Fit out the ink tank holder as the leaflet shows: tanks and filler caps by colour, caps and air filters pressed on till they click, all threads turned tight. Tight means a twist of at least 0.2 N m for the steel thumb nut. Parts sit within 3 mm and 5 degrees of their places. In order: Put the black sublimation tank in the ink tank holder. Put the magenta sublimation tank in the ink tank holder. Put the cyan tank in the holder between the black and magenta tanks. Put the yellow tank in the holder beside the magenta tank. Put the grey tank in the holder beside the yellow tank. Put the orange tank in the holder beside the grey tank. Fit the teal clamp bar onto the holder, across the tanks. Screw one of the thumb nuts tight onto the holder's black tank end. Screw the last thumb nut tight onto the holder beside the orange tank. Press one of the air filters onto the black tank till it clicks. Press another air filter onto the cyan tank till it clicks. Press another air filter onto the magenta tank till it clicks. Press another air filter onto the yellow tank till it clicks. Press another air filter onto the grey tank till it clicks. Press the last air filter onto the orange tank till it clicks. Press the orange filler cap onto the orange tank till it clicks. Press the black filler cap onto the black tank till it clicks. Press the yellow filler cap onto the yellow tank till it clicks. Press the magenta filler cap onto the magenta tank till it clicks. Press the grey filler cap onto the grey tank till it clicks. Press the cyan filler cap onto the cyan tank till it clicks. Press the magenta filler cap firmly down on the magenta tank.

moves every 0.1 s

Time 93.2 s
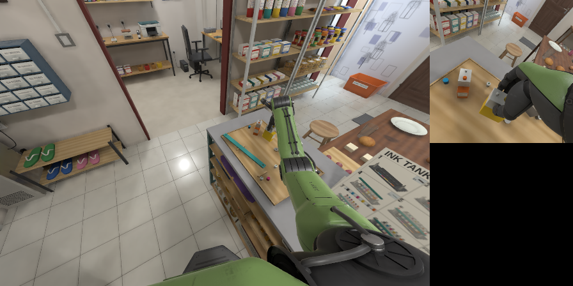C549 R580636397483599503579512560024t515527624i524566625m506567625r490543556e566602307

R501499499 B500500501
R500499499500500500500 B500500508
B500500521
B500500536
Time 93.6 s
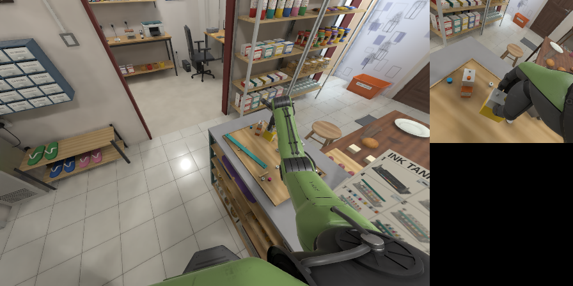C549 R580636397483599503579512560024t515527624i524566625m506567625r490543556e566602307

R497499501 B500500549
Rt502524492m499489496 B500500560
B500500568
B500500573
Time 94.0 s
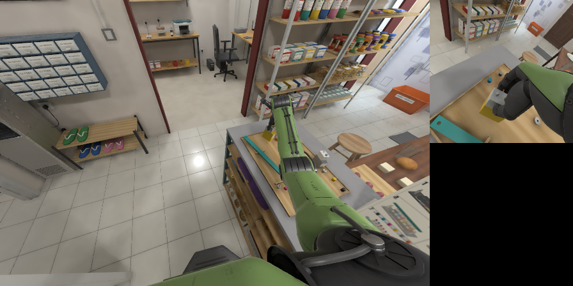C549 R580636397483599503579512560024t515527624i524566625m506567625r490543556e566602307

R499499499 B500500576
B500500576
B500500572
B500500564
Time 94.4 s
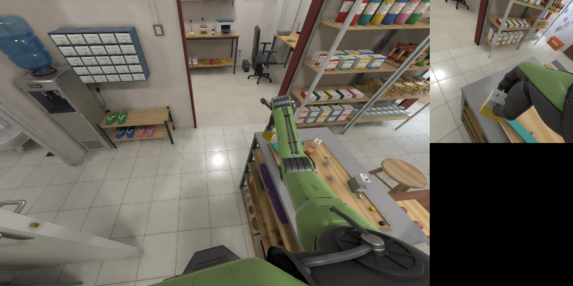C549 R580636396483599503579512560024t515527624i524566625m506567625r490543556e564602309

B500500555
R501499500 B500500543
R501500500 B500500529
B500500514
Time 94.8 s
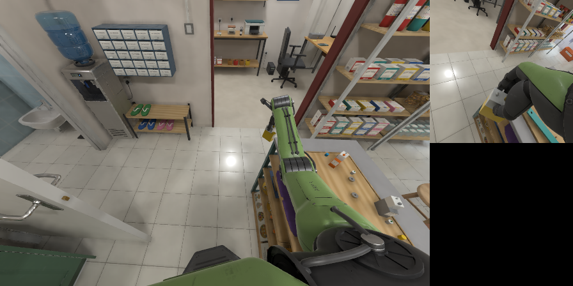C549 R580636396483599503579512560024t515527624i524566625m506567625r490543556e567602307

R502499499
hold
hold
hold
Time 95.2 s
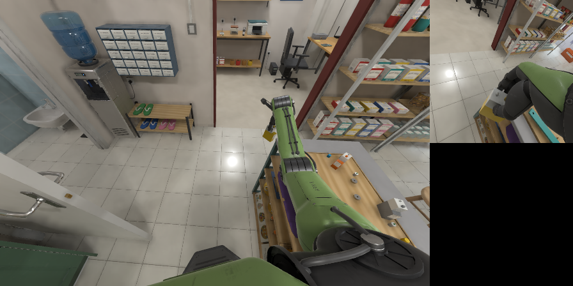C549 R580636396484599503579511560024t515527624i524566625m506567625r490543556e567602307

hold
R516500492499507500500
R535501484497515500500
R549501476496522500500
